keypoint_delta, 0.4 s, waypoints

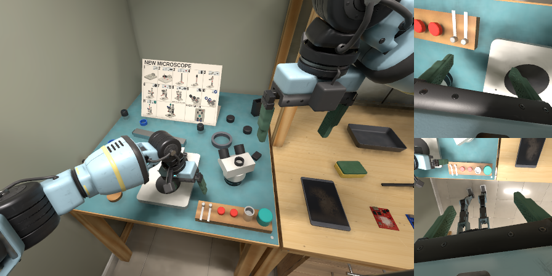R 161 236 266, 0 100 0, 100 0 10, 110. L -63 576 359, 25 97 -3, -93 25 27, 105. Base. Head -6 43. Camera 652, 0 69 73, 100 0 0

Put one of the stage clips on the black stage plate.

R500500500 L510501492507501445511493552 B500500500
